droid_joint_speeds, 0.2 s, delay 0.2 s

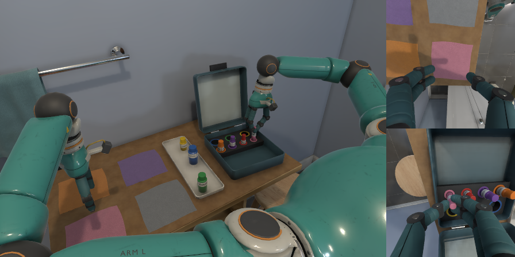R joints 118 79 -65 110 105 -91 -18, 501 -192 78, 1 12 -99, 19 97 12, 0, tips 0 -10 145, 12 8 146, -12 7 147. L joints 118 104 -64 101 -73 104 -157, 472 419 140, 0 1 -100, -99 11 0, 59, tips 0 39 145, 12 -38 147, -12 -38 146. Torso joints 270. Camera -40 427 593, 71 -45 -54, -56 -83 -5

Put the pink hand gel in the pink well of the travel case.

[-0.04, 0.00, -0.01, 0.02, -0.04, 0.04, 0.00, 1.00, 0.000, 0.000, 0.000, 0.000, 0.000, 0.000, 0.000, 0.000, 0.000, 0.00, 0.00, 0.00, 0.00, 0.00, 0.00, 0.00, 0.53, 0.000, 0.000, 0.000, 0.000, 0.000, 0.000, 0.000, 0.000, 0.000, 0.000]
